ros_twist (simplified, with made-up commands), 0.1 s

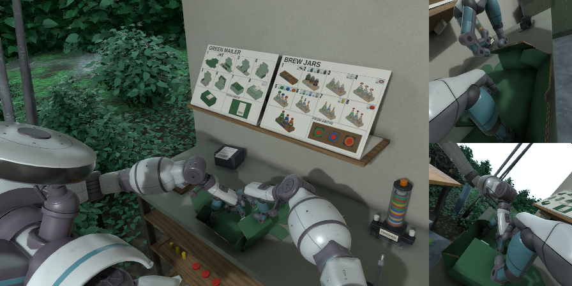R 724 -97 119, 6 34 -94, 15 93 34, 26, tips 24 26 133, 25 91 136, 8 54 93. L 732 12 21, 0 1 -100, -58 82 0, 67, tips 21 1 154, 21 -118 155, 8 -54 91. Camera -79 -652 918, 67 58 -46, 63 -77 -7

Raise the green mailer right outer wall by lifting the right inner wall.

right_twist: {linear: {x: 0.042, y: -0.024, z: -0.012}, angular: {x: -0.07, y: -0.01, z: 0.00}}
right_gripper: {position: 0.025}
right_thumb: {thumb_x: 0.000, thumb_y: 0.000, thumb_z: 0.000}
right_index: {index_x: 0.000, index_y: 0.000, index_z: 0.000}
right_middle: {middle_x: 0.000, middle_y: 0.000, middle_z: 0.000}
left_twist: {linear: {x: 0.000, y: 0.000, z: 0.000}, angular: {x: 0.00, y: 0.00, z: 0.00}}
left_gripper: {position: 0.068}
left_thumb: {thumb_x: 0.000, thumb_y: 0.000, thumb_z: 0.000}
left_index: {index_x: 0.000, index_y: 0.000, index_z: 0.000}
left_middle: {middle_x: 0.000, middle_y: 0.000, middle_z: 0.000}
